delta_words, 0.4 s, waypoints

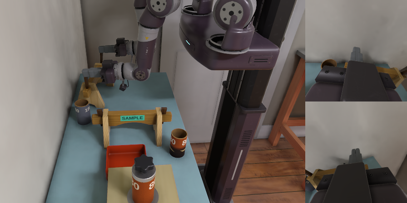R -220 462 1109, -99 12 7, 8 8 99, 0. L -242 466 877, -99 14 10, 9 -9 99, 0. Base. Camera 644, 2 56 83, 100 -4 0

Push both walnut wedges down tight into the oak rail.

R right 2 down 7 tipright 1 open 5 L right 2 down 6 tipright 1 open 1 B500500500
